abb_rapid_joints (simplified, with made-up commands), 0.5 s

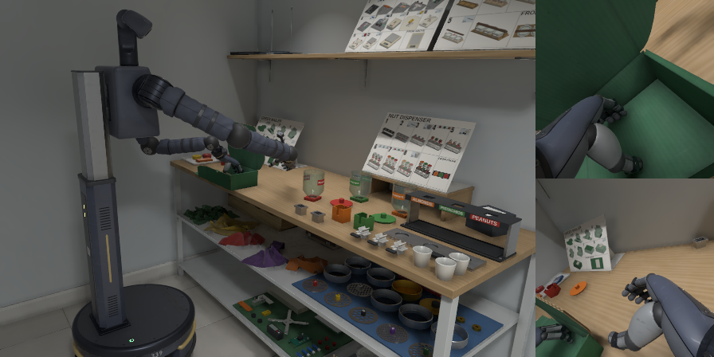R joints 56 32 -71 46 142 -41 -21, 676 -150 904, -13 84 -53, 99 15 0, 64, tips 15 7 124, 21 86 125, 4 86 125, -12 87 122, -27 88 109. L joints 24 12 -44 89 1 -69 44, 552 57 797, 1 0 -100, -100 4 -1, 75, tips 15 -2 124, 21 -92 126, 4 -92 125, -12 -92 122, -27 -94 108. Torso joints 756. Base. Camera -497 -1687 1354, 57 78 -26, 81 -58 2
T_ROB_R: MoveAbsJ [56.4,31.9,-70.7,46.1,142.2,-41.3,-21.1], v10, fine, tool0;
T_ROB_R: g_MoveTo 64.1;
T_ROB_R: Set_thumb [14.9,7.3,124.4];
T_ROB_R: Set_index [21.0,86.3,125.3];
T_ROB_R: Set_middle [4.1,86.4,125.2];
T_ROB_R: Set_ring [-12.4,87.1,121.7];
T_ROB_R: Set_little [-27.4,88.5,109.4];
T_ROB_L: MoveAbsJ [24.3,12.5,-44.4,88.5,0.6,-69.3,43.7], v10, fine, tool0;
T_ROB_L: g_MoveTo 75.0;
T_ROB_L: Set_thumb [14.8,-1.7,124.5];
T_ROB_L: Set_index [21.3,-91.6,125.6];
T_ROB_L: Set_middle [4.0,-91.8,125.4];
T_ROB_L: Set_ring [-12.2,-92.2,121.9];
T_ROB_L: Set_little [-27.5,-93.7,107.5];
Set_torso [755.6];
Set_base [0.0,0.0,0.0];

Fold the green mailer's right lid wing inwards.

T_ROB_R: MoveAbsJ [51.0,28.2,-65.6,52.2,135.9,-30.6,-14.0], v150, fine, tool0;
T_ROB_R: g_MoveTo 64.2;
T_ROB_R: Set_thumb [14.9,7.6,124.3];
T_ROB_R: Set_index [21.1,86.4,125.3];
T_ROB_R: Set_middle [4.2,87.0,125.1];
T_ROB_R: Set_ring [-12.4,86.9,121.7];
T_ROB_R: Set_little [-27.4,89.4,108.9];
T_ROB_L: MoveAbsJ [24.3,12.0,-44.7,86.0,0.8,-67.5,43.6], v20, fine, tool0;
T_ROB_L: g_MoveTo 60.8;
T_ROB_L: Set_thumb [16.9,-12.6,124.5];
T_ROB_L: Set_index [21.0,-91.1,125.9];
T_ROB_L: Set_middle [5.0,-101.6,125.5];
T_ROB_L: Set_ring [-12.3,-92.1,121.9];
T_ROB_L: Set_little [-27.4,-94.1,107.8];
Set_base [-0.1,0.0,0.0];
